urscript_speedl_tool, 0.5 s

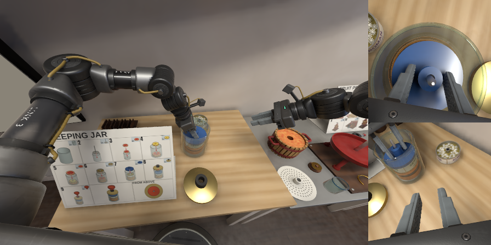R 290 369 379, -69 64 32, 43 1 90, 26. L 51 455 389, 42 91 4, 10 0 -100, 44. Base. Head 5 45. Camera 577, 0 71 70, 100 0 0

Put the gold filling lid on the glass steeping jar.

speedl(in_tool([0.000, 0.000, 0.000, 0.00, 0.00, 0.00]), a=5) # right
rq_move(195) # right
speedl(in_tool([0.032, 0.002, -0.128, 0.00, 0.00, 0.00]), a=5) # left
rq_move(82) # left
set_base([0.000, 0.000, 0.000])
set_head([0.00, 0.00])
